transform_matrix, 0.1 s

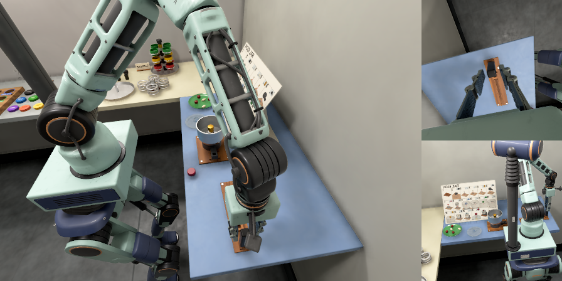R 408 -228 907, 0 0 -100, -100 -2 0, 42. Base. Camera 320 -415 1435, 6 71 -70, 99 -14 -5
matrix: 0.023 -1.000 0.001 0.408 -1.000 -0.023 -0.002 -0.228 0.002 -0.001 -1.000 0.907; gripper: 0.042
base: 0.000 0.000 0.000

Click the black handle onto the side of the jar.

matrix: 0.026 -1.000 0.004 0.408 -1.000 -0.026 -0.003 -0.228 0.003 -0.004 -1.000 0.897
